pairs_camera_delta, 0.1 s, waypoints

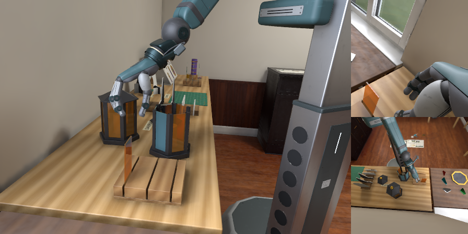R -109 -14 609, -1 100 4, -98 0 -21, 32, tips 15 23 125, 21 70 125, 4 70 125. Base. Camera 1123, 5 -94 -33

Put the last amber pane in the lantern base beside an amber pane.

position x=+0 y=+0 z=+0 rotation rx=+0.1 ry=-0.3 rz=+0.0 grip=-1 thumb thumb_x=+0 thumb_y=+0 thumb_z=+0 index index_x=+0 index_y=+1 index_z=+0 middle middle_x=+1 middle_y=+1 middle_z=+0 | base forward=-22 left=+0 turn_left=-1.1
